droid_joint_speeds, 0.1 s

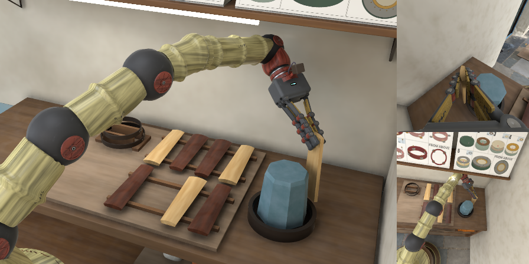R joints 2 53 10 39 -52 95 -67, 778 -247 230, -25 -78 -58, -94 35 -6, 12. Torso joints 93. Base. Camera -134 -713 839, 62 59 -52, 70 -72 1

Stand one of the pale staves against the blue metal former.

[0.00, 0.06, -0.03, -0.06, 0.02, 0.08, 0.03, 1.00, 0.000, 0.000, 0.000, 0.00]
